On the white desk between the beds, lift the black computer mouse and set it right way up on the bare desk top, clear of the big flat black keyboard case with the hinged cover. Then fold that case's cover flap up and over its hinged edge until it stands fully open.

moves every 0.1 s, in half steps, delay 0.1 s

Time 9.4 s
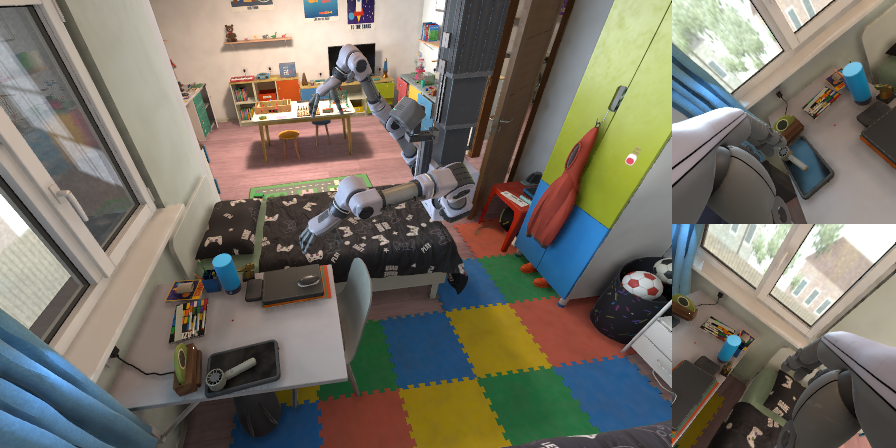C538 R485597562500600500401500489096t515488623i526605624m505606625r484606622l460602603e555613583 L480663437500600500599500511096t515512623i526395624m505394625r484394622l460398603e583618451

R500496500 L500496500
R500490500e500488500 L500488500e500488500
R500480500e500480500 L500480500e500480500
R500470500e500472500 L500472500e500472500
R498462499e500462500 L500462500e500462500
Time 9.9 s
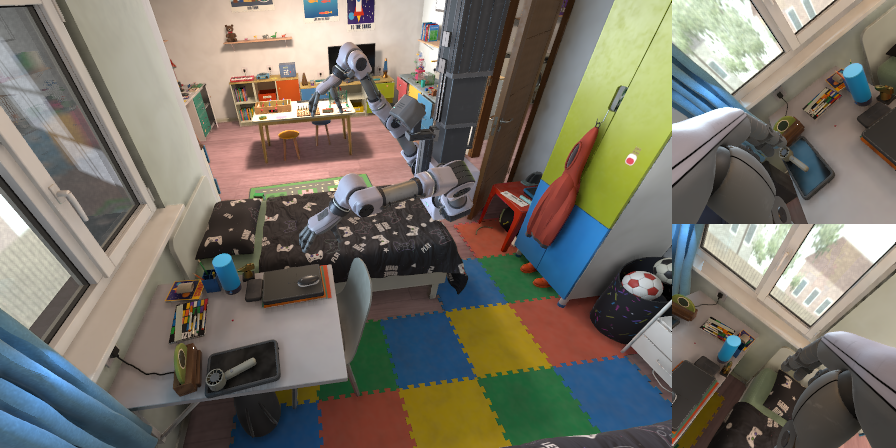C538 R485595562500600500401500489096t515488623i526605624m505606625r484606622l460602603e555610583 L480661437500600500599500511096t515512623i526395624m505394625r484394622l460398603e583616451

R498454499e500456500 L500454500e500456500
R500448500e502454501 L500448500e499454502
R500440500e504452501 L500442500e499452504
R498444499e504452501 L500446500e499454502
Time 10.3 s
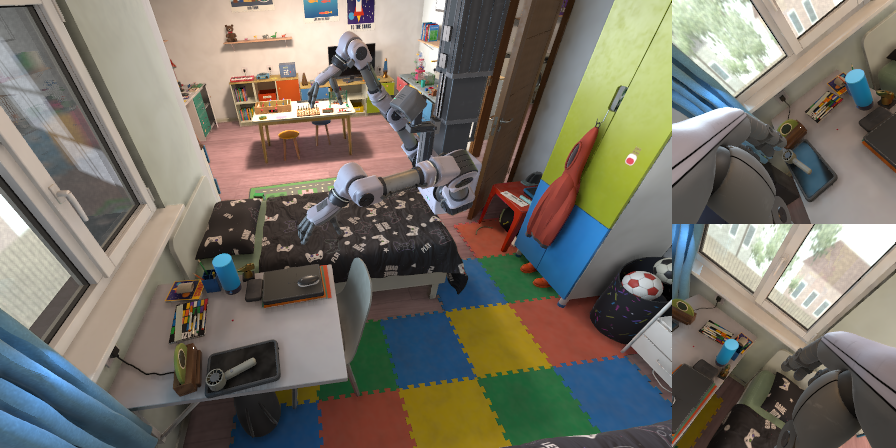C538 R485586562500600500401500489096t515488623i526605624m505606625r484606622l460602603e555601583 L480651437500600500599500511096t515512623i526395624m505394625r484394622l460398603e583607451

R498450499e500456500 L500454500e500456500
R498450499e500456500 L500454500e500456500
R496452499e500456500 L500454500e500456500
R498450499e502454501 L500454500e500454500
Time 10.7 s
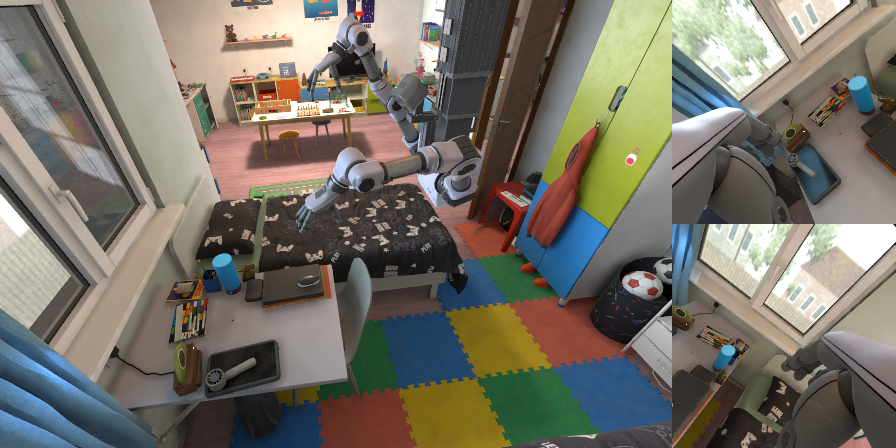C538 R486575563499600499401499488096t515488623i526605624m505606625r484606622l460602603e555591583 L480640437500600500599500511096t515512623i526395624m505394625r484394622l460398603e583596451

R498452499e500454500 L500456500e500456500
R498450499e500454500 L500454500e500454500
R496452499e500456500 L500454500e500456500
R498450499e502454501 L500454500e500456500
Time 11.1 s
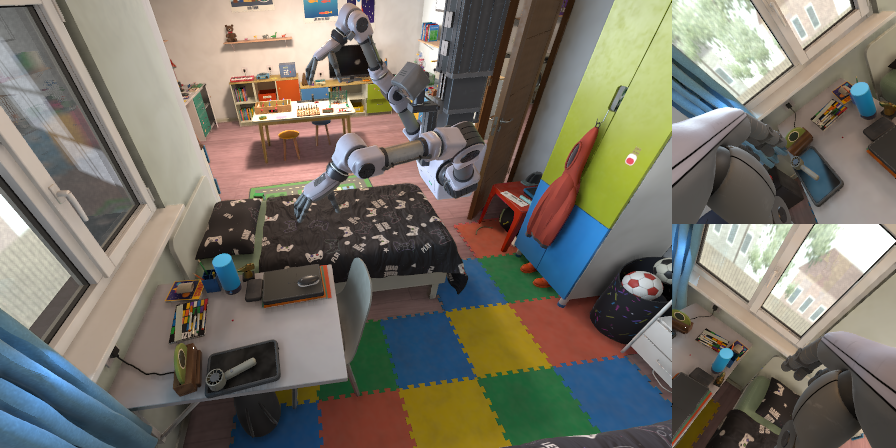C538 R485565563499600500401499489096t515488623i526605624m505606625r484606622l460602603e555581583 L480630437500600500599500511096t515512623i526395624m505394625r484394622l460398603e583586451

R499452497e502456501 L500454500e500456500
R499450497e500454500 L500454500e500456500
R498448499e500454500 L500450500e499454502
R498450499e500454500 L500452500e500454500
